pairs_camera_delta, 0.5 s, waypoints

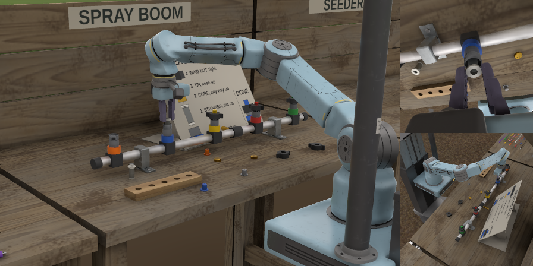R -100 -46 1719, 0 96 28, 76 -18 63, 19. Base. Camera 1375, 1 -96 -27

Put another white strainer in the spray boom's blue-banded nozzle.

position x=+0 y=+8 z=+1 rotation rx=-0.2 ry=+0.0 rz=+0.0 grip=-8 | base forward=+0 left=+0 turn_left=+0.0
